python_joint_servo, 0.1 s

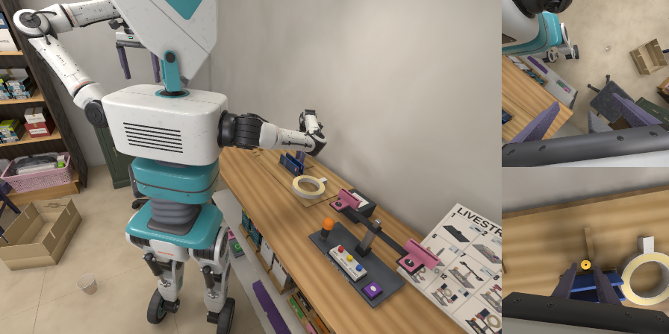R joints 60 49 -54 61 -113 91 72, 541 -458 67, 0 0 -100, -92 -38 0, 42. L joints -11 134 45 100 -40 104 -141, 339 281 472, 0 0 -100, 0 100 0, 128. Torso joints 400. Base. Camera -566 -356 720, 82 13 -56, 19 -98 6
right.servo_j([1.046, 0.862, -0.934, 1.058, -1.965, 1.594, 1.263])
right.gripper.move(0.042)
left.servo_j([-0.190, 2.347, 0.785, 1.744, -0.705, 1.810, -2.461])
left.gripper.move(0.128)
torso.move(0.400)
base.move(0.000, 0.000, 0.000)

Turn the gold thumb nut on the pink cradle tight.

right.servo_j([1.035, 0.868, -0.934, 1.067, -1.965, 1.582, 1.265])
